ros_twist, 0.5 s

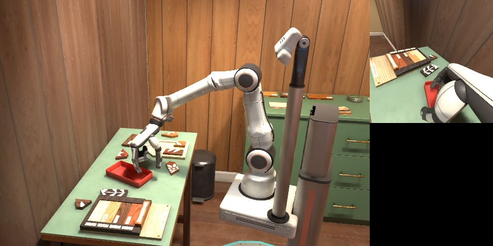R 523 183 76, -29 18 -94, 69 72 -8, 41, tips 22 23 176, 21 110 178, 9 62 105, -14 57 94, -30 55 85. Base. Camera -147 1350 874, 36 -84 -40, -92 -39 1

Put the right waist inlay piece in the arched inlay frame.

twist: {linear: {x: 0.065, y: 0.120, z: 0.000}, angular: {x: 0.04, y: -0.02, z: -0.97}}
gripper: {position: 0.042}
thumb: {thumb_x: 0.000, thumb_y: 0.000, thumb_z: 0.000}
index: {index_x: 0.000, index_y: 0.000, index_z: 0.000}
middle: {middle_x: 0.000, middle_y: 0.000, middle_z: 0.000}
ring: {ring_x: 0.000, ring_y: 0.000, ring_z: 0.000}
little: {little_x: 0.000, little_y: 0.000, little_z: 0.000}
cmd_vel: {linear: {x: 0.000, y: 0.000}, angular: {z: 0.000}}
